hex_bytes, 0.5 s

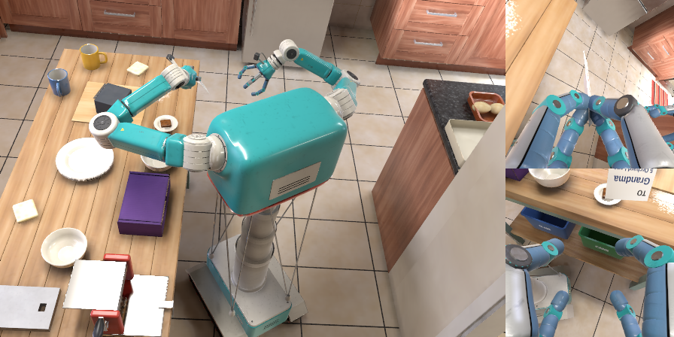R 109 1230 1479, -71 65 -29, 15 54 83, 69, tips 0 -42 123, 41 0 123, 0 41 123, -42 0 123. L -104 1186 1443, 25 60 76, 7 -80 60, 0, tips 0 6 122, 8 0 123, 0 -7 122, -7 0 123. Base. Camera 2329, 8 76 64, 99 -11 0

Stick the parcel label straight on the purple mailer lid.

8007FE80080080080072F80080080080080080080080080080080080080E7F67F8800800800FFF8007F57EA8008008008007F18028008008007E979CA4A
